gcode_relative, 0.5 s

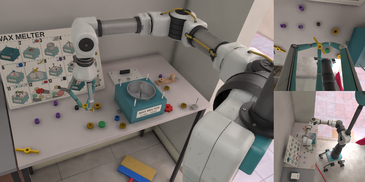R 544 -36 89, 0 0 -100, -71 -70 0, 17, tips 0 -14 199, 14 8 199, -12 7 199. Base. Camera 0 390 753, 45 -63 -64, -74 -66 13

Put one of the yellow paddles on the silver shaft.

G91 G1 X-30.8 Y-78.8 Z34.6 A-0.3 B-0.2 C19.6 S1.6
